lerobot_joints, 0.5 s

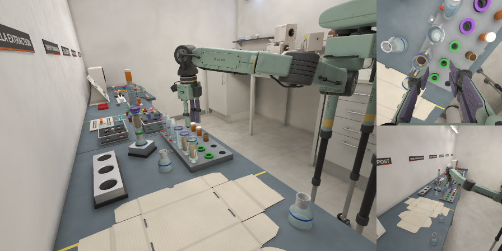R joints -34 105 86 66 78 99 11, 849 1 941, 1 0 -100, -70 -72 -1, 40. Torso joints 608. Base. Camera 937 729 1200, -9 -93 -36, -99 13 -8
{"j1.pos": -34.2, "j2.pos": 104.8, "j3.pos": 86.0, "j4.pos": 66.1, "j5.pos": 78.3, "j6.pos": 99.3, "j7.pos": 10.8, "grip.pos": 33, "t1.pos": 608.0, "forward.pos": 0.0, "left.pos": 0.0, "turn_left.pos": 0.0}

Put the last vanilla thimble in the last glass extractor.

{"j1.pos": -38.1, "j2.pos": 101.6, "j3.pos": 87.1, "j4.pos": 86.3, "j5.pos": 78.7, "j6.pos": 93.5, "j7.pos": -4.8, "grip.pos": 33, "t1.pos": 608.0, "forward.pos": 0.0, "left.pos": 0.0, "turn_left.pos": 0.0}
